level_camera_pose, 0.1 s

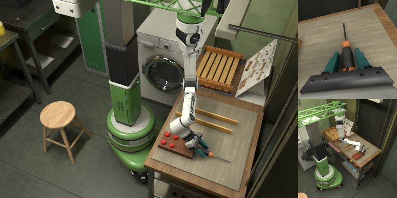R 305 1423 908, 69 66 -31, -42 0 -91, 50. Base. Camera 2311, -1 73 68, 100 1 0
R576856477569566469458500409050 B500500500

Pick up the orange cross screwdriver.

R576856477568566468458500409010
